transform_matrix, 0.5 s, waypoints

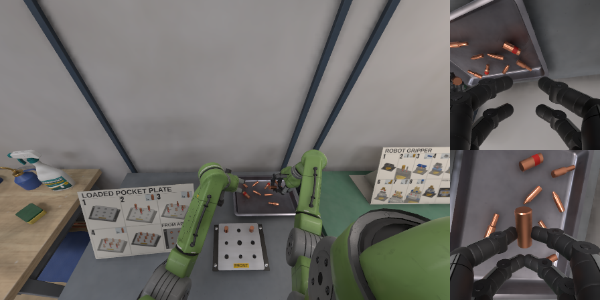R 482 -393 102, 25 24 -94, 97 -4 25, 11, tips 18 -14 146, 18 13 146, -18 4 146, -18 -6 146. L 507 -173 174, 38 -42 -82, 61 78 -12, 27, tips 18 22 146, 18 -22 147, -18 -21 146, -18 21 146. Base. Camera 113 -24 776, 70 -19 -68, -27 -96 0
right matrix: -0.019 0.967 0.254 0.482 0.970 -0.044 0.239 -0.393 0.242 0.251 -0.937 0.102; gripper: 0.011; thumb: 0.018 -0.014 0.146; index: 0.018 0.013 0.146; middle: -0.018 0.004 0.146; ring: -0.018 -0.006 0.146
left matrix: -0.692 0.611 0.383 0.507 0.456 0.782 -0.424 -0.173 -0.559 -0.118 -0.821 0.174; gripper: 0.027; thumb: 0.018 0.022 0.146; index: 0.018 -0.022 0.147; middle: -0.018 -0.021 0.146; ring: -0.018 0.021 0.146
base: 0.000 0.000 0.000

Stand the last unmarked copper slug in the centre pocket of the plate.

right matrix: 0.219 0.903 0.369 0.560 0.569 -0.426 0.704 -0.319 0.793 0.056 -0.607 0.107; gripper: 0.000; thumb: 0.018 0.005 0.137; index: 0.018 -0.013 0.132; middle: -0.018 -0.023 0.129; ring: -0.018 0.020 0.130
left matrix: -0.671 0.677 0.303 0.577 0.462 0.701 -0.543 -0.211 -0.580 -0.224 -0.783 0.202; gripper: 0.028; index: 0.018 -0.023 0.147; middle: -0.018 -0.021 0.147; ring: -0.018 0.021 0.147
